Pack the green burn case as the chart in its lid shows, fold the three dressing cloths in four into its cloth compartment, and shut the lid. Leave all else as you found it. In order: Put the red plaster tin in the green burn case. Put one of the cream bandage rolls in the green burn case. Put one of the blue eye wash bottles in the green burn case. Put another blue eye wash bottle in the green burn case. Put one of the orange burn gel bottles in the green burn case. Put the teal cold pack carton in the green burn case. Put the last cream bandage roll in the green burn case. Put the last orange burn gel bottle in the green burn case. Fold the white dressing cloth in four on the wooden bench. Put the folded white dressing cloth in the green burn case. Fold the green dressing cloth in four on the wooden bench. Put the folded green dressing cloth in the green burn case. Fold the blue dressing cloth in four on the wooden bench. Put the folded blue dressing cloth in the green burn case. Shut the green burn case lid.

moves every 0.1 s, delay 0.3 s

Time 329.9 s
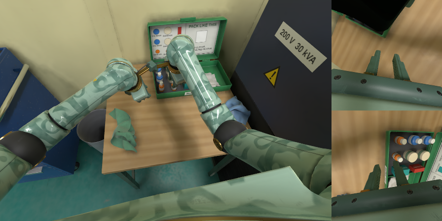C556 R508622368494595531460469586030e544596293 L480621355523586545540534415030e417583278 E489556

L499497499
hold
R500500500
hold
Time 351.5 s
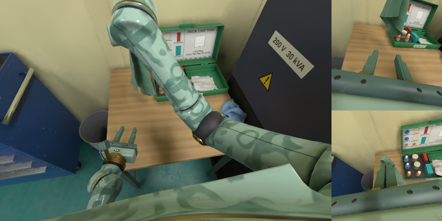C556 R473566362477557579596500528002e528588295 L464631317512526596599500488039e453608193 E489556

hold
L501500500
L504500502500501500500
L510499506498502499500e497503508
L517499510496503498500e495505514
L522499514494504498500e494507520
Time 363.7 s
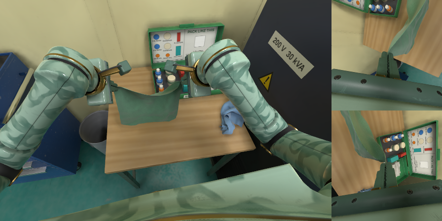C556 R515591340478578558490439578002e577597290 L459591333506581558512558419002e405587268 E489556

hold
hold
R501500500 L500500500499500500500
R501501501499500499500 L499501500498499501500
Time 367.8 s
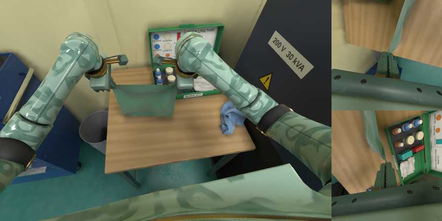C556 R512608351492592539495461592002e574589300 L449609350503594534506534406002e411584275 E489556

R501506485 L501505484
R501507484 L501506483
R501509484 L501507483
R501510484499500500500 L501508483
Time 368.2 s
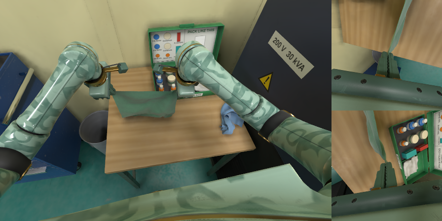C556 R512610345492592539495461592002e575591297 L449612344503594535506534406002e408587270 E489556

R501511484498500500500 L501510483
R501512483 L501512483499500500500
R501512483 L501512483
R501512483499500499500 L502512482e498509485
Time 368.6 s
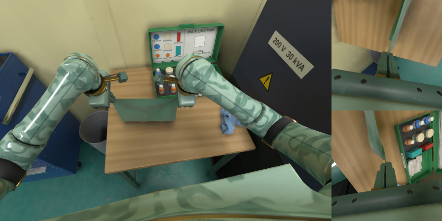C556 R513613339492592539495461592002e578594294 L450615337503594534506534406002e406590266 E489556

R501511484498500500500 L501512482e498509485
R501512483498500500500 L501513482499500500500e497508485
R501512484 L501513482e497507486
R500512483499500500500 L501512483
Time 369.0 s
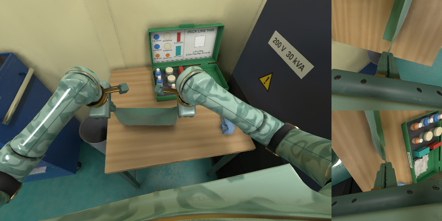C556 R513619331492593536495463593002e580597289 L450620329503594534506534406002e404594258 E489556

R500512483 L501512482499501500500
R501512483498500500500 L501512482
R501512484 L501513482499500500500
R501512484 L501513483
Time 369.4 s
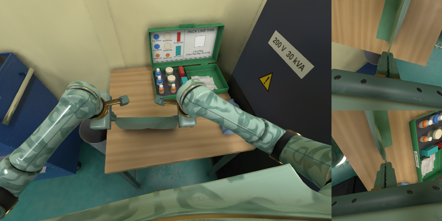C556 R513623325492593535495465593002e581599285 L450625323504594533506533406002e403596253 E489556

R501512483499500500500 L501513482
R501511483498500500500 L501512482
R501512483 L501512483499500500500
R501512484 L501512483
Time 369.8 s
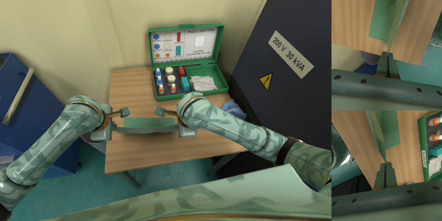C556 R514629318492594533495466594002e583601281 L451630315504595532505532405002e401598247 E489556

R501511486499500500500 L501511484
R500509488 L501509486
R500506491 L500507490
R500504494499500500500 L500504494
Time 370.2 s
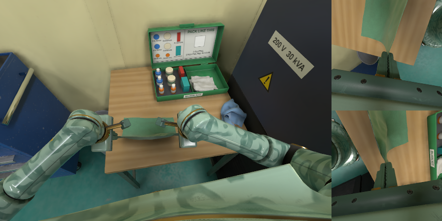C556 R514634310492595532495468595002e585602276 L451636307504595531505531405002e399600240 E489556

L500502497
hold
hold
hold
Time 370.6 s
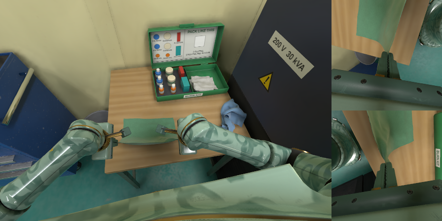C556 R514637307492595531495469595002e586603274 L451639304504595531505531405002e398600237 E489556

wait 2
B504500500
B511499500
R500500500 B518498500
B523497500
B525497500
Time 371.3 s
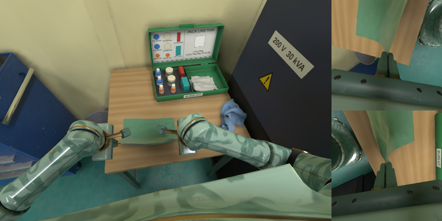C556 R514637307492595530495469595002e586603275 L451639304504595531505531405002e398600237 E489556

B523497500
B518498500
B510499500
hold
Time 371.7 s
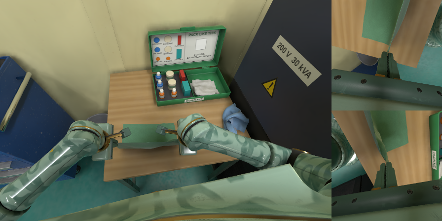C556 R514637307492595530495469595002e586603274 L451639304504595531505531405002e398600237 E489556

hold
hold
hold
hold
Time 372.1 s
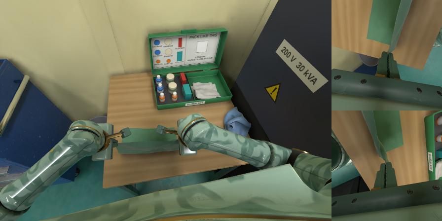C556 R514637307492595530495469595002e586603274 L451639304504595531505531405002e398600237 E489556

hold
hold
hold
hold
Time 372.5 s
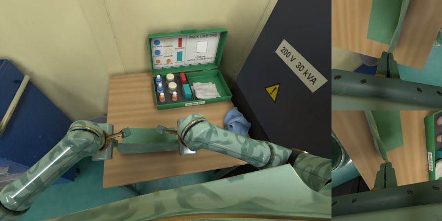C556 R514637307492595530495469595002e586603274 L451639304504595531505531405002e398600237 E489556

R500501501499500500500 L500501501499500500500
R499503502498500500500 L499502503498500500500
R498505505497501500500 L498504506497501500500
R497507508495501500500 L498506508496501500500
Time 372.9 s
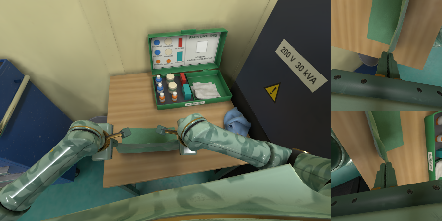C556 R514637307492595530495469595002e586603274 L451639304504595531505531405002e398600237 E489556

R496509510494501500500 L497508510494501500500
R496511510493501500500 L496509512494501500500
R496512511493501499500 L496510512493501499500
R496512511493501499500 L496510512493501499500
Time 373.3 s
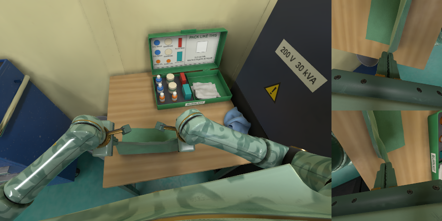C556 R513640310493597524496476597002e584603276 L450642307504597525504525403002e400600241 E489556

R496511511493502500500 L495509512493502500500
R496511511493502500500 L496509512493502500500
R496512511493501500500 L497509512494501500500
R497512511493501500500 L497510512494501500500
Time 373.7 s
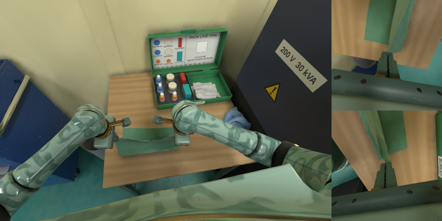C556 R512645314494599515497485599002e581603279 L449645312505599516503516401002e401599246 E489556

R498511510493501500500 L497511511493501500500
R499511511493500500500 L498511511493500500500
R500512511493500500500 L499511511493500500500
R500513511493500500500 L500511511493500500500
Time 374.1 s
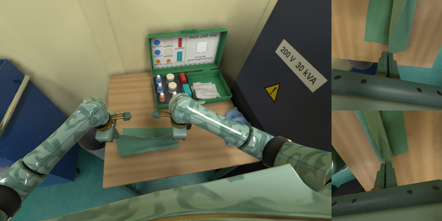C556 R510650319494600505500495600002e577602282 L447650317505600506501506400002e404598252 E489556

R500512511494500500500 L500511510494500500500
R500512510494500500500 L500512510494500500500
R500512510494500500500 L500512510494500500500
R499512511494500500500 L500512511493500500500
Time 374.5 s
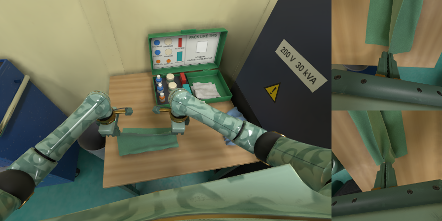C556 R510656324495600493500507600002e572601287 L447655322505600494501494400002e411596261 E489556

R499511511494500500500 L500511510494500500500
R500510510495500500500 L500510510495500500500
R500510508496500500500 L500510509496500500500
R500509507497500500500 L500509508497500500500
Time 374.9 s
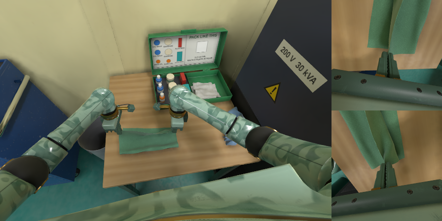C556 R510661329495599484500516599002e566599290 L447661326506599484500484401002e418594268 E489556

R500508507 L500507506
R500507506 L500507505499500501500
R500506504 L500506505
R500505503 L500505504
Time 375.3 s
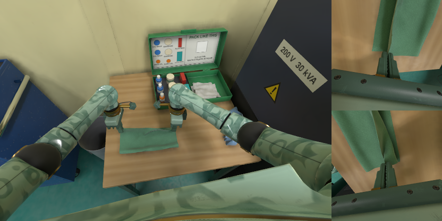C556 R510665332495598479500521598002e562598292 L447664330506598479500479402002e423591273 E489556

R500504503 L500503503
R500502502
L500501500
hold
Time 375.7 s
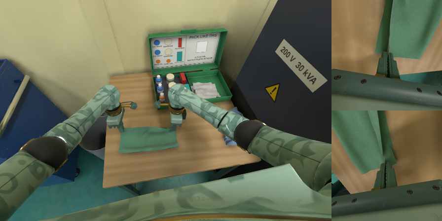C556 R510668333495598479500521598002e560597293 L447667332505598479500479402002e427589277 E489556

hold
L500499500
hold
hold
R500500500500500500506 L500499500500500500510
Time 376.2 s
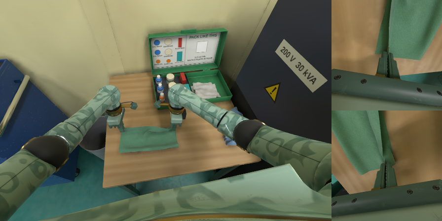C556 R510668334495598480500520598002e560597293 L447667332505598479501479402002e428589277 E489556

R500500501500500500508 L500499500501500500508
R500499502 L500499501
R500498502501500500505 L500499502501500500504
R500498503 L500499503
R500499503501500500504 L500499503501500500505
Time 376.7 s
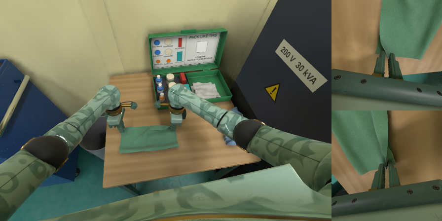C556 R510668334495598480500520598010e559597293 L447667332505598480500480402010e428589277 E489556

R499499504501500500500 L500499503
R500499503502500500505 L500498503502500500505
R500498503 L501498503
R500498503501500500500 L500498503501500500500
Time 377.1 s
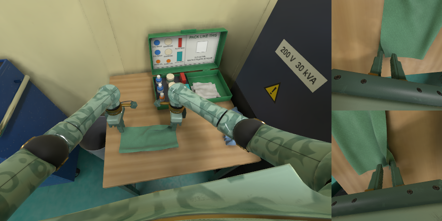C556 R510668336495598481500519598019e559597294 L447667333505598481500481402019e428588278 E489556

R500498504502500501500 L500498503501500500500
R500498504 L500498504502500500500
R500497504503500500500 L500497504503500500500
R500494505505500500505 L500495504505500500504
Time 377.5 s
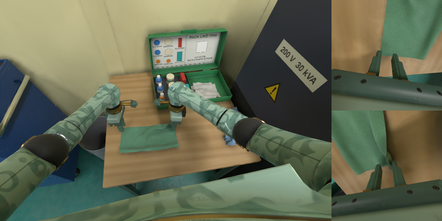C556 R510667337495598483500517599024e559596294 L447666335505598482500482402024e428588278 E489556

R501493505506500500500 L499493504506500500500
R500490505506499501508 L500491504506499499504
R500487504506498501500 L500487503507498498500
R500485501506496502503 L501485500507496498503
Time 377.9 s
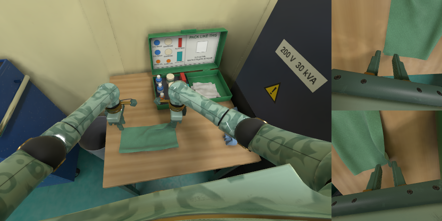C556 R510665340494599489500511599029e561597294 L447664337505599489500489401028e425589276 E489556

R500482498506495504500 L500483497506495497500
R501481496506494505500 L500481496506494496500
R501481496505494504500 L500482496505494496500
R500484497503495503500 L500485496504494497500
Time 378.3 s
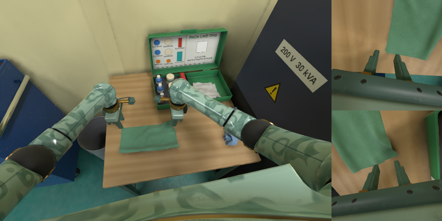C556 R510660341492600497495503600035e565597293 L447659337507600498504497400035e420591272 E489556

R500488497502496503500 L499489498503496498500
R500493498501497502500 L500493498502498498500
L500496498501499499500
hold
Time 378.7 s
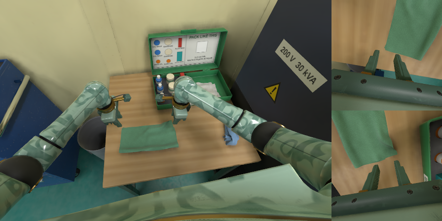C556 R510652339486599503487495599035e573597291 L447652336512599506513505401035e412594266 E489556

L500500500
hold
R500499499
R499499499500498500500 L501499498500498500500
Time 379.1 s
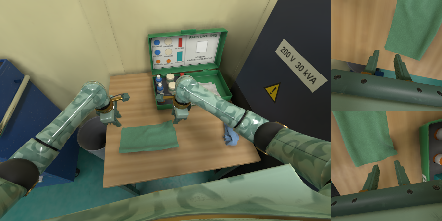C556 R510651339485599503486495599035e573597291 L447651336513599507514505401035e411594265 E489556

R497499500500496500500 L502499496500496500500
R495499500500494500500 L503499493500494499500
R493499500501491499503 L505499490500491498503
R492499500501488499500 L506500486501488498500
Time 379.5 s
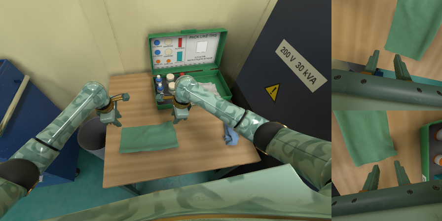C556 R510651339485599503484495599035e573597291 L447651335513599507516505401035e412594265 E489556

R490498500500487499500 L507499485501487498500
R489498500500486499500 L507499484501486498500
R489499500500486499500 L508499485500486498500
R490498500500486500500 L507499485500486498500
